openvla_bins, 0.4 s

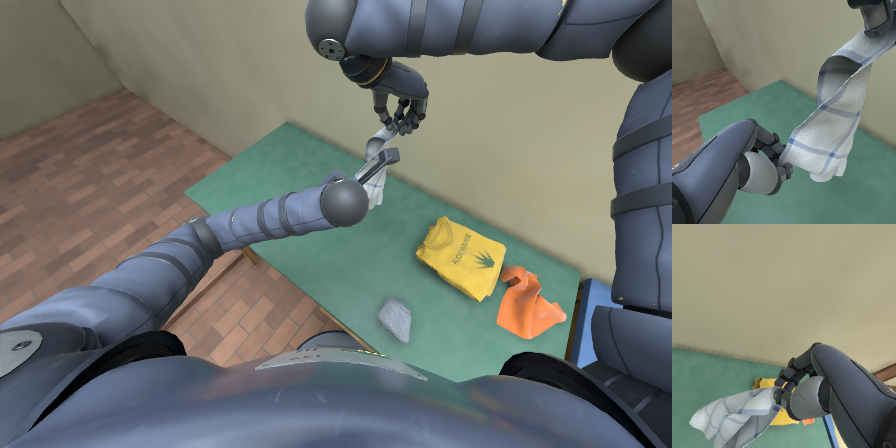R 113 -200 448, 13 47 87, 90 -43 10, 0, tips 16 42 123, 21 57 125, 4 56 124, -12 52 122, -28 54 109. L 40 -68 555, 39 24 89, 58 69 -44, 0, tips 15 -45 122, 21 -57 125, 4 -55 124, -13 -53 122, -28 -55 109. Base. Head 3 58. Camera 1528, 0 -53 -85

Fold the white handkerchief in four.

131 132 131 127 108 95 0 128 128 128 128 128 128 128 128 128 128 128 128 128 128 128 123 126 127 126 130 145 0 128 128 128 128 128 128 128 128 128 128 128 128 128 128 128 128 128 128 128 128
